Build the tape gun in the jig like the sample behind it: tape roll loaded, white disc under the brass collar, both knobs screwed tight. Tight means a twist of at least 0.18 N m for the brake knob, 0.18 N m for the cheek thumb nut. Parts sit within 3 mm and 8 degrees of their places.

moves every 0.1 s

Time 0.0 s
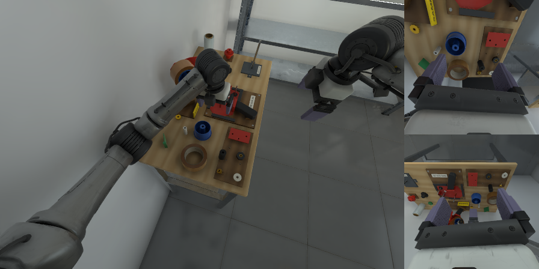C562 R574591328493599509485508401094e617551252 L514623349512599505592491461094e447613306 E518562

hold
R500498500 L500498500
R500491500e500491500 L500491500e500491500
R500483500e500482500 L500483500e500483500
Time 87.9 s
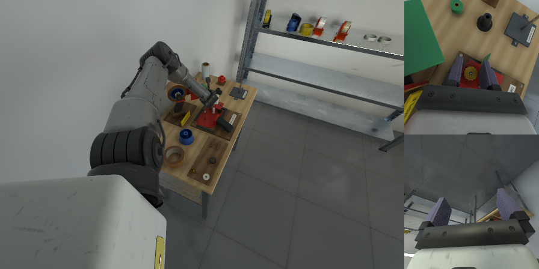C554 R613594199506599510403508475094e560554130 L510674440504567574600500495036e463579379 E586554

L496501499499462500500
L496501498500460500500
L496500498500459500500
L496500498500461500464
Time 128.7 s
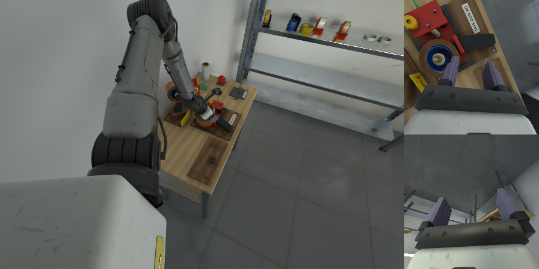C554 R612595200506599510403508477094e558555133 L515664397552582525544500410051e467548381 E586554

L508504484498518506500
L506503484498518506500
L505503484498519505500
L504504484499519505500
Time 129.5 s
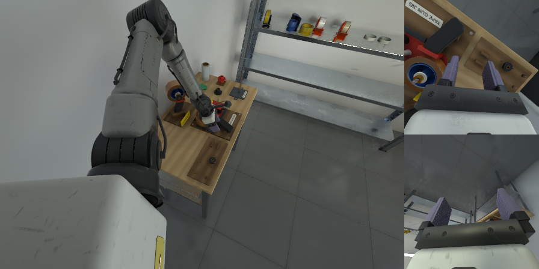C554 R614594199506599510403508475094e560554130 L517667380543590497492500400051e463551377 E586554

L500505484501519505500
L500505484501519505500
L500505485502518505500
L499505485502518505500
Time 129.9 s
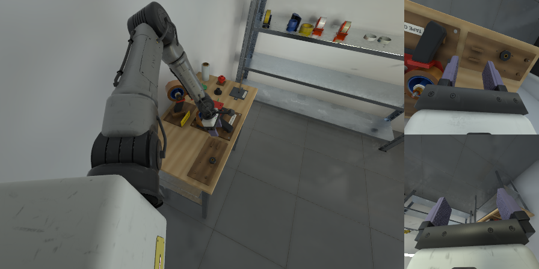C554 R612595200506599510403508477094e558555133 L519670377534593487464500407051e466554382 E586554

L498506485502518505500
L498505484502518505500
L497505484503519505500
L497505485503519504500
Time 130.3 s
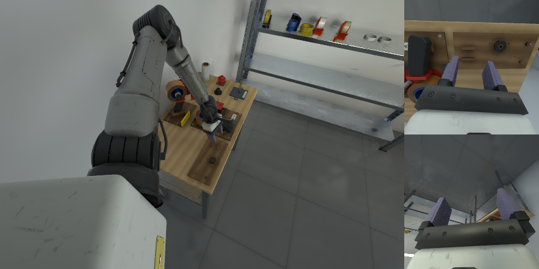C554 R612595200506599510403508477094e558555133 L518672371522596483439500421051e468556383 E586554

L497506486503518504500
L497506486504518504500
L497506485504518503500
L497506485504518503500
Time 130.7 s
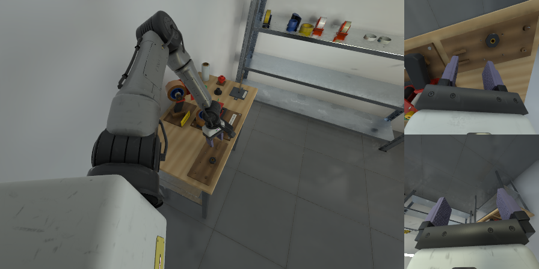C554 R613594199506599510403508475094e560554130 L515674361513598484421500438051e467559379 E586554

L497506486504519503500
L497506486505519502500
L497506487505518502500
L497507486505518502500
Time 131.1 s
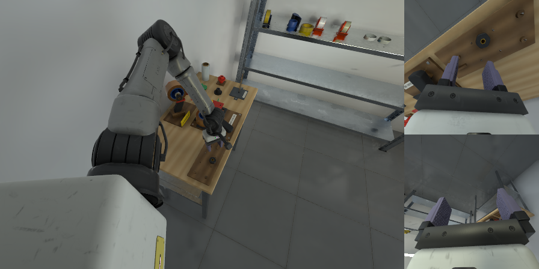C554 R613594199506599510403508475094e560554130 L513676355505599488407500462051e466565379 E586554

L498507486505518502500
L498508486505519501500
L498509487505519501500
L497510487505518501500
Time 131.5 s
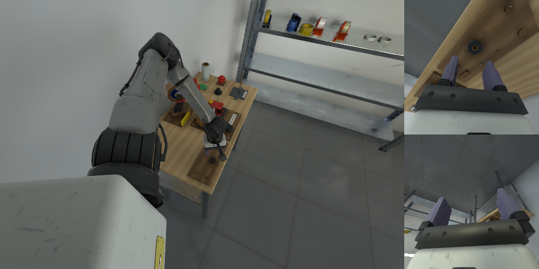C554 R612595200506599510403508477094e558555133 L514681353500600495400500491051e465575384 E586554

L498511488504515500500
L499513490503513500500
L499514494502508500500
L499513498
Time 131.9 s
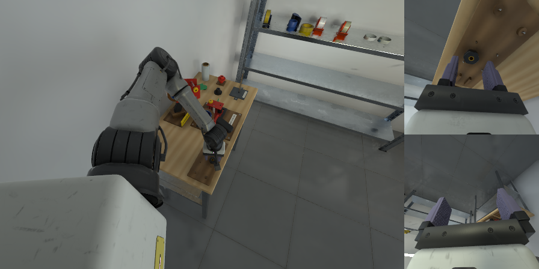C554 R613594199506599510403508475094e560554130 L512685345500600500400500509051e461585378 E586554

L500508500
hold
hold
hold
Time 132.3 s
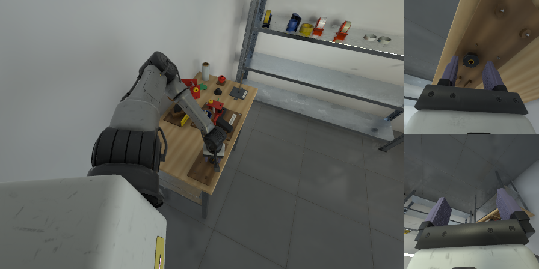C554 R612595200506599510403508477094e558555133 L514688349500600500401500510051e462588382 E586554

L500506500
L501511500e494514497
L501513500e493517496
L500512500
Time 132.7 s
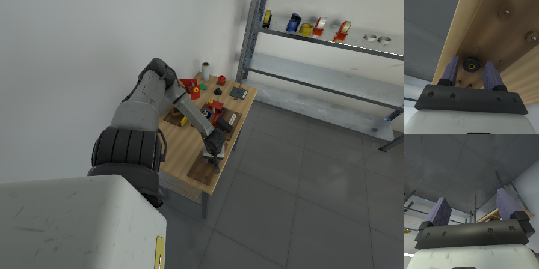C554 R612595200506599510403508477094e558555133 L514692349500600500401500510051e460593381 E586554

L500510501
L500507500
hold
L500501500
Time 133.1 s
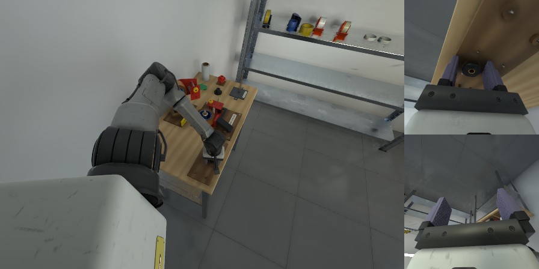C554 R612595200506599510403508477094e558555133 L514695349500600500401500510051e460596380 E586554

L500500500500500500460
L500500500500500500460
L500500500500500500460
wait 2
L500500500500500500460
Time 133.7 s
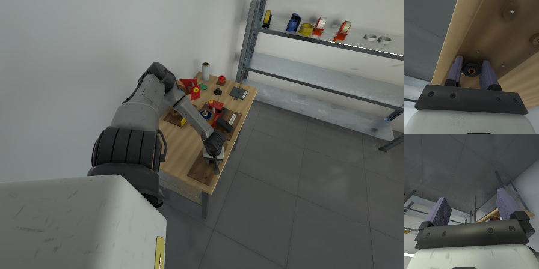C554 R612595200506599510403508477094e558555133 L514695349500600500401500510035e460596380 E586554

hold
hold
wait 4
L500490501500496500500
L500480503500492500500
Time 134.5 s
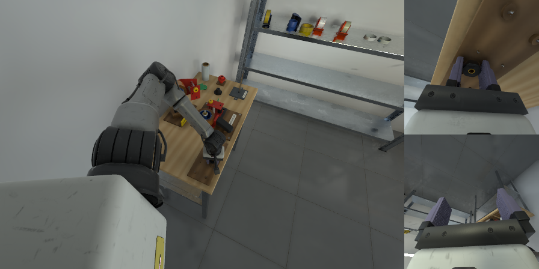C554 R612595200506599510403508477094e558555133 L514694349500600500400500508034e460595381 E586554

L500478508500488500500
L499482511500484500500
L499485513500481500500
L500487515500481500500
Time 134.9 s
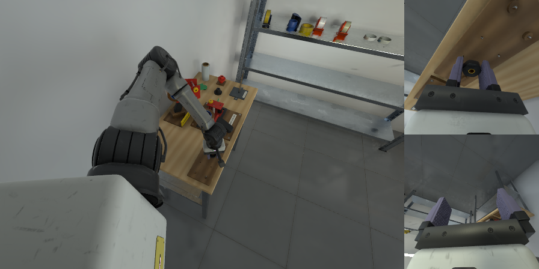C554 R612595200506599510403508477094e558555133 L514685353500600500401500486034e463582383 E586554

L500488517500481500500
L499489517500481500500
L499490517500481500500
L499491517500481500500
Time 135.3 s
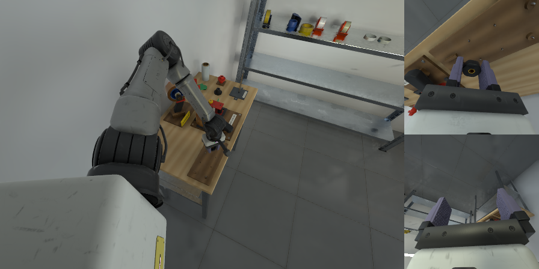C554 R613594199506599510403508475094e560554130 L512680356500600500410500457034e465570379 E586554

L499492518500481500500
L499492518500482500500
L499492518500482500500
L498493518500481500500
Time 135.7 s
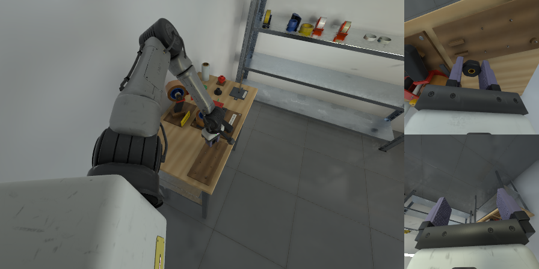C554 R613594199506599510403508475094e560554130 L511676364500600500425500434034e467562379 E586554

L498494518500481500500
L498494517500481500500
L498494517500481500500
L498494517500482500500
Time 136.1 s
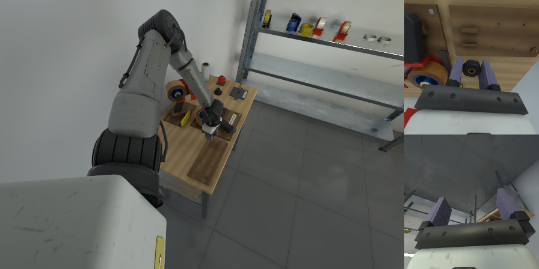C554 R612595200506599510403508477094e558555133 L512674375500600500446500416034e471558383 E586554

L498495517500482500500
L497496517500481500500
L497496518500481500500
L497496517500481500500
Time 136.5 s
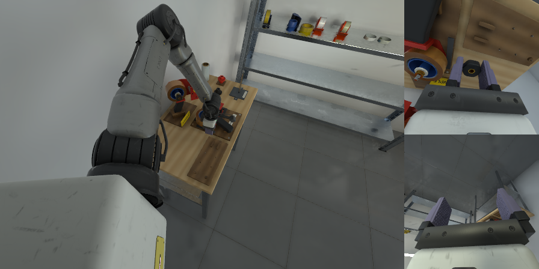C554 R612595200506599510403508477094e558555133 L511673383500600500471500404034e471555383 E586554

L498496517501481500500
L497496517501481500500
L497496517500482500500
L497496517500482500500
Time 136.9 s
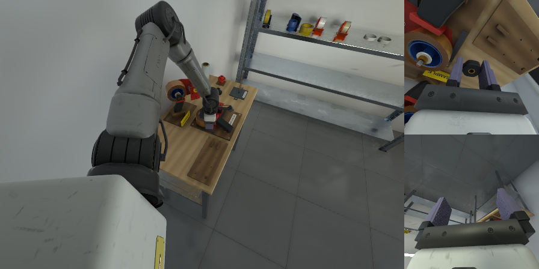C554 R612595200506599510403508477094e558555133 L510671390500600500499500400034e470553382 E586554

L497497517500481500500
L497497517500481500500
L496498517500481500500
L497497517500481500500
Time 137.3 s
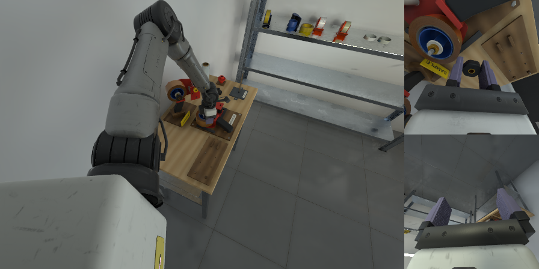C554 R612595200506599510403508477094e558555133 L508670397500600500527500404034e470553382 E586554

L497497517500481500500
L497497517500481500500
L496498517500482500500
L497498517500482500500
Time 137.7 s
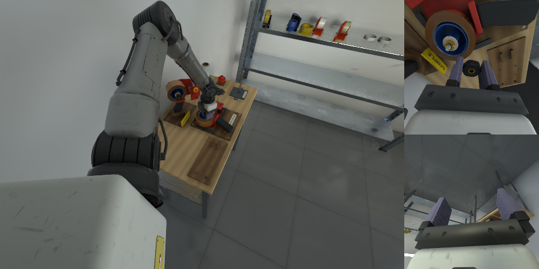C554 R612595200506599510403508477094e558555133 L507668405500600500552500415034e469553382 E586554

L497498517500481500500
L497498517500481500500
L496498517500481500500
L496498516501482500500
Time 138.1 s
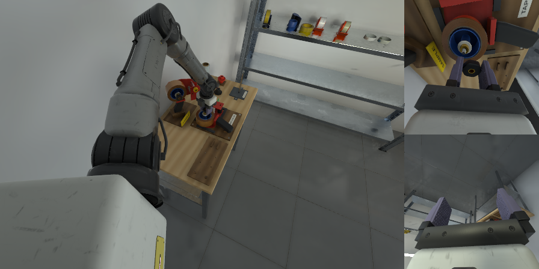C554 R612595200506599510403508477094e558555133 L506668412500600500574500433034e468555383 E586554

L497500514501484500500
L498502512500487500500
L499506507500492500500
L500509503
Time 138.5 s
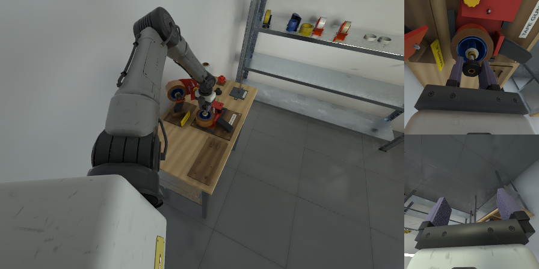C554 R612595200506599510403508477094e558555133 L505668417500600500586500448034e468557383 E586554

L500510500
L500509500
L500507500500500500500
L500506500
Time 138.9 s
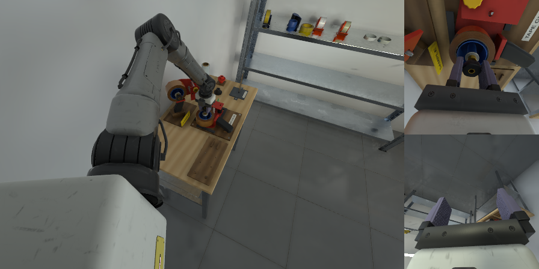C554 R612595201506599510403508477094e558555133 L505672417500600500586500449034e468561383 E586554

hold
hold
L500505499500508500500
L500505499500515500500
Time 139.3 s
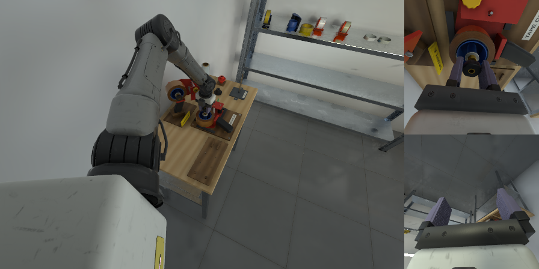C554 R613594199506599510403508475094e560555130 L502671413500600500585500447034e465560379 E586554

L499505499500519500500
L499505499501517500500
L499505500501504500500
L499504500500490500500
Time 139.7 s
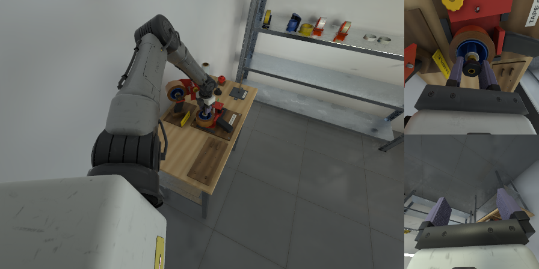C554 R613594199506599510403508475094e560554130 L502671413500600500573500432034e465561379 E586554

L499504500500482500500
L499504500501482500500
L500504500501489500500
L500503500500496500500
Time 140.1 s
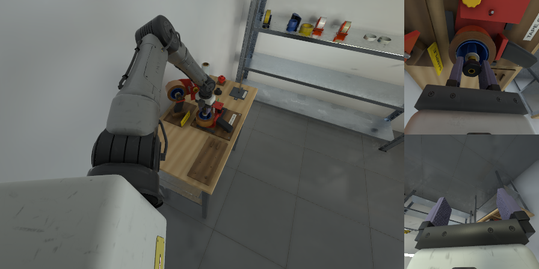C554 R613594198506599510403508475094e560554130 L502672413500600500586500450034e465561379 E586554

hold
hold
L500501500
L500503500
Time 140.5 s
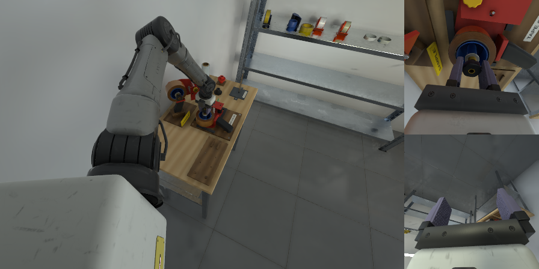C554 R612595200506599510403508477094e558555133 L505674417500600500586500449034e467563384 E586554

L500503500
L500502500500503500500
L500501500500521500500
L500501500500540500500
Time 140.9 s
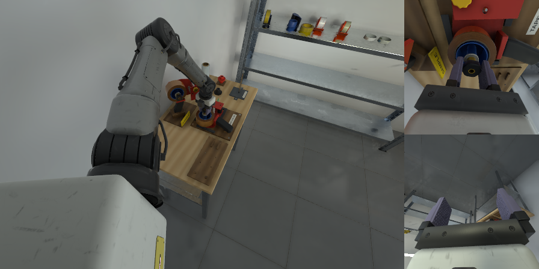C554 R612595200506599510403508477094e558555133 L505674417500600500573500432034e467564384 E586554

L500501500500549500500
L500501500500550500500
L499501500500550500500
L499501500500551500500
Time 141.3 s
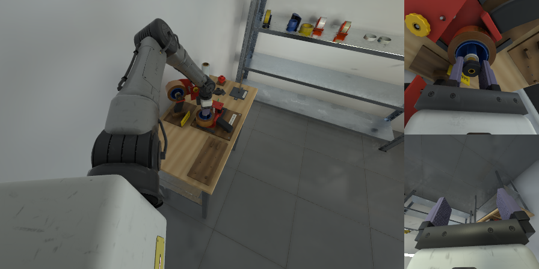C554 R612595200506599510403508477094e558555133 L505674417500600500509500400034e466564384 E586554

L500500500500551500500
L500500501500551500500
L500500501500551500500
L500500501500551500500
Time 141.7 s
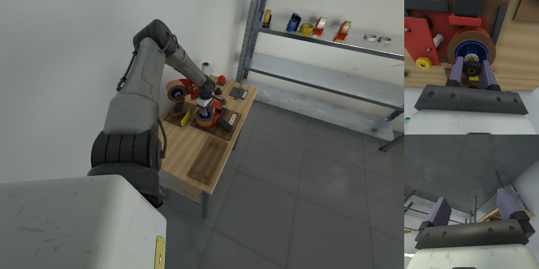C554 R612595200506599510403508477094e558555133 L505674417500600500438500421034e465565384 E586554

L500500501500551500500
L500500501501551500500
L500500501501550500500
L500500501500550500500
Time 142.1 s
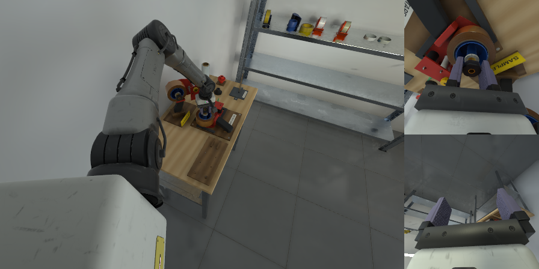C554 R612595200506599510403508477094e558555133 L505674417500600500401500484034e464565384 E586554

L500500501500551500500
L500500501500551500500
L500500501500551500500
L500500501500548500510
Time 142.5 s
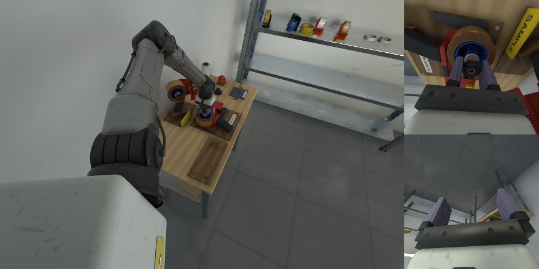C554 R612595200506599510403508477094e558555133 L505674417500600500417500556034e464566384 E586554

L500500501500533500509
L500500501500512500500
L500500500500484500500
L500500499500461500500
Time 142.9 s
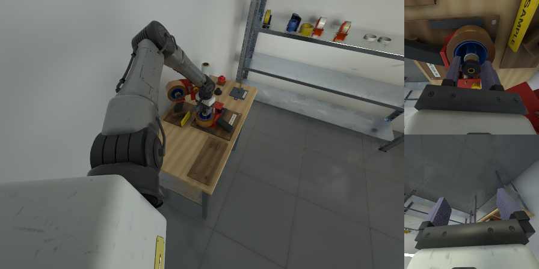C554 R613594199506599510403508475094e560554130 L502673413500600500417500556043e461565379 E586554

L500500499500451500500
L500500500500450500500
L500500500500450500500
L500500500500449500500
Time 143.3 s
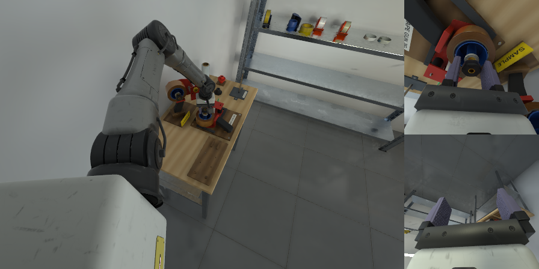C554 R612595200506599510403508477094e558555133 L505674417500600500401500487043e464565384 E586554

L500500500500449500500
L500500500500450500500
L500500500500450500500
L500500500500449500500
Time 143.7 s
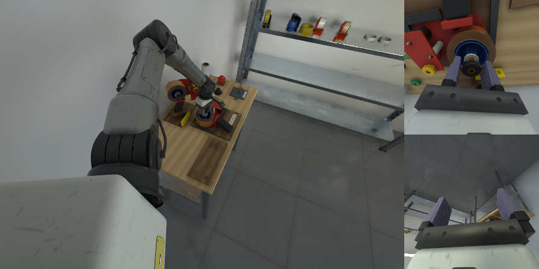C554 R613594199506599510403508475094e560554130 L502674413500600500438500422043e462564379 E586554

L501500500500449500500
L500500500500450500500
L500500500500450500500
L500499500500450500500
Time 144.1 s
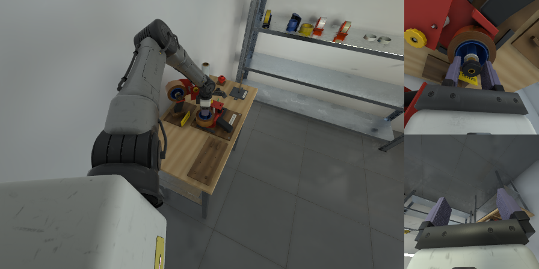C554 R612595200506599510403508477094e558555133 L505675417500600500506500400043e465565384 E586554

L500500500500449500500
L500500500500449500500
L500500500500450500500
L500500500500453500460
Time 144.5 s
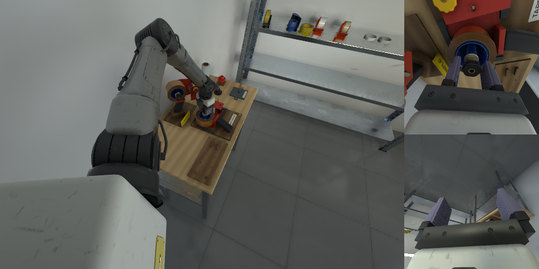C554 R612595200506599510403508477094e558555133 L505674417500600500572500430043e467564384 E586554

L500500500500468500460
L500500500500485500460
hold
L500500500500499500461
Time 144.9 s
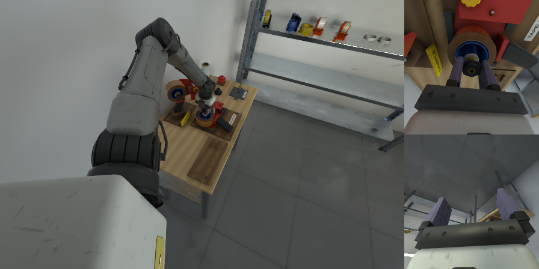C554 R612595200506599510403508477094e558555133 L505674417500600500585500447034e467564384 E586554

hold
hold
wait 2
L500500500500521500500
L500500500500542500500
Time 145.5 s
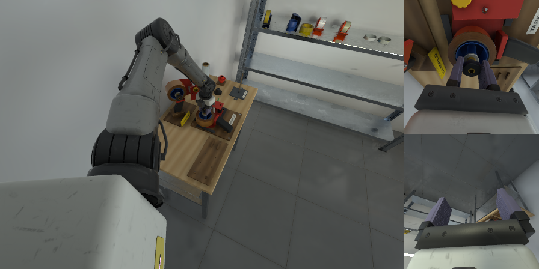C554 R612595200506599510403508477094e558555133 L505674417500600500573500431033e467564384 E586554

L500500500500550500500
L500500500500550500500
L500500500500550500500
L500500500500550500500
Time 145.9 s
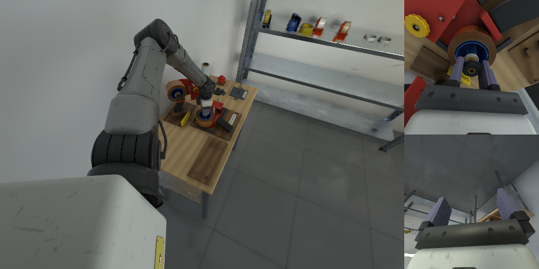C554 R612595200506599510403508477094e558555133 L505674417500600500507500400033e466564384 E586554

L500500500500551500500
L500500500500551500500
L500500500500551500500
L500500500500550500500
